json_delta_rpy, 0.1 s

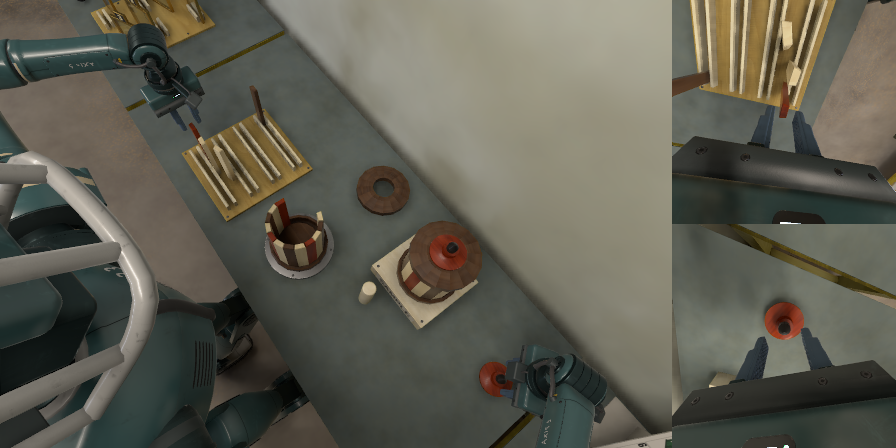R 548 -392 74, 0 0 -100, -84 -54 0, 47. L 309 467 162, 0 0 -100, -100 -1 0, 26. Base. Camera 256 -169 871, 24 30 -93, 81 -58 2

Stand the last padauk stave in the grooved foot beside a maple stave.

{"left": {"position": {"x": 0.3, "y": 0.0, "z": -5.8}}}
